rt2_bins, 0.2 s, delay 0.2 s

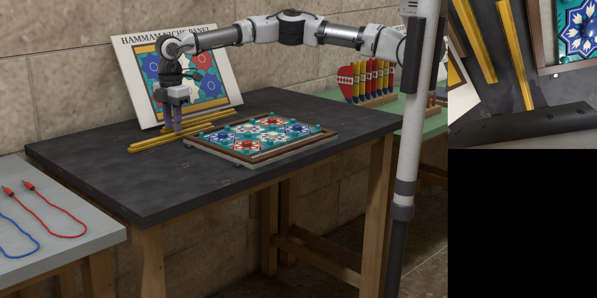R 638 536 45, 0 0 -100, -98 -20 0, 31. Base. Camera -694 1164 504, 81 -48 -34, -52 -85 -2

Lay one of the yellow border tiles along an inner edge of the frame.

0 128 128 125 128 128 128 183 128 128 128
